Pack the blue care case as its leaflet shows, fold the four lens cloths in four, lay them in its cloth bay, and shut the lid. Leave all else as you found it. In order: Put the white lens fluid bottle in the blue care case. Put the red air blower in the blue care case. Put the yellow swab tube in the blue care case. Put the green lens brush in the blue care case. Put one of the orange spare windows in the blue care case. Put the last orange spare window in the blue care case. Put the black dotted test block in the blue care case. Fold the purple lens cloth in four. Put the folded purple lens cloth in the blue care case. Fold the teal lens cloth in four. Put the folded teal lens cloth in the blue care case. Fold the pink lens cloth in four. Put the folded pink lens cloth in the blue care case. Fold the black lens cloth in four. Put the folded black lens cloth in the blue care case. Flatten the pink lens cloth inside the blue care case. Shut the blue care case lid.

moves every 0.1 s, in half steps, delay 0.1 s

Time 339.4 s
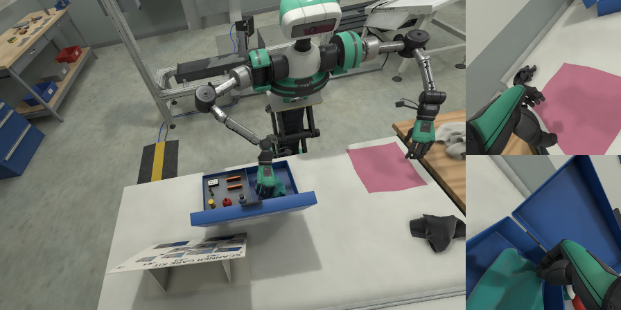C552 R509717360482594472512474404000t516540625i521553626m504549626r487547622l473549609e450643441 L666708399500600500529500596072t515497625i521410626m504410625r488409622l473411609e691646502

R500502500t500510496i500496498m500500498r500506500l498505501
R500502497t500495498i500510500m500510499r499517502l498514501
R500500497t499485499i500515500m500515500r500519501l500517500
R500496497t500482500i499515499m501519500r500518500l501514500
R500494497t500488500m500512500r501509499l501506499
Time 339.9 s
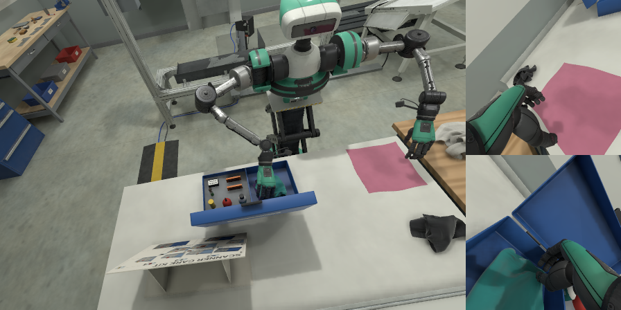C552 R509717359482594472512474404021t515529624i521566626m504564625r487566623l472566610e450643441 L666708399500600500529500596072t515497625i521410626m504410625r488409622l473411609e691646502

R500492500i500503500r501504499l501506499
R500490500t500499500m500501500
R500480503r500500499
R501472504l500501500
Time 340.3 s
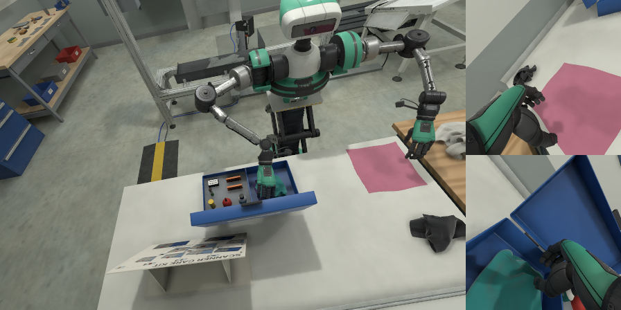C552 R509715359482594472512474404030t515524624i521569626m504569625r488570622l473572609e450642442 L666708399500600500529500596072t515497625i521410626m504410625r488409622l473411609e691646502

R505462509502500499500
R509458513506500498500
R513460521510498494500
R517468525515498490500
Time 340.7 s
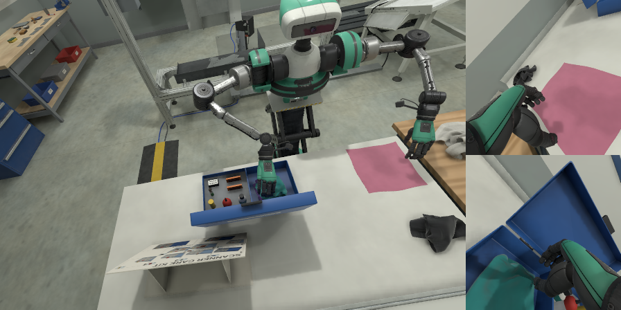C552 R511707362484596475512477403030t515524624i521569626m504569625r488570621l473572609e448640444 L666708399500600500529500596072t515497625i521410626m504410625r488409622l473411609e691646502

R519472526519498489500e495480510 Le502500499
R519474526521498487500
R518474524519498489500
R517478523516500488500
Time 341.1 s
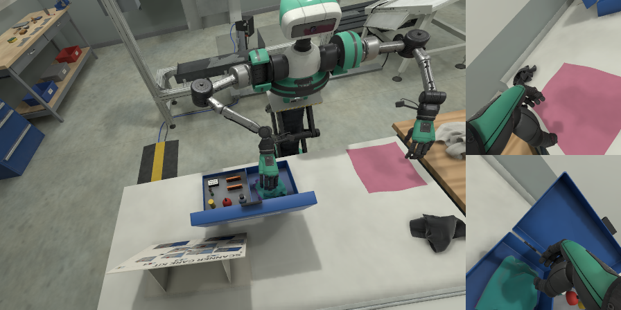C552 R515702368492599488512489401030t515524624i521569626m504569625r488570621l473572609e447637446 L666708399500600500529500596072t515497625i521410626m504410625r488409622l473411609e691646502

R514480519515500490500
R513484518513498491500
R509486513510498494500
R506488510509500495500
